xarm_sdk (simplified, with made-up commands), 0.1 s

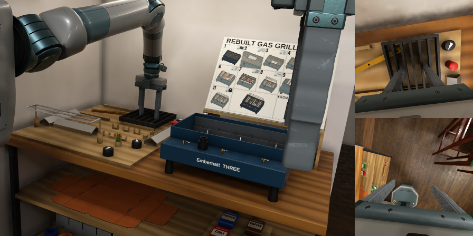R 668 -94 361, 0 0 -100, 0 -100 0, 128. L 117 927 49, -1 1 -100, 99 -13 -1, 64. Base. Camera 644 -469 468, -26 92 -27, 95 29 8
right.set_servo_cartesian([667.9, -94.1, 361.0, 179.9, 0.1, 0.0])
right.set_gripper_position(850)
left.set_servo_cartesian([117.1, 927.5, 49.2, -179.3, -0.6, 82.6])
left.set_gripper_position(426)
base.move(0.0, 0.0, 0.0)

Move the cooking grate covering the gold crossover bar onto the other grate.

right.set_servo_cartesian([667.9, -94.6, 361.0, 180.0, 0.1, 0.0])
left.set_servo_cartesian([116.2, 926.8, 50.3, -179.2, -0.7, 82.6])
left.set_gripper_position(359)
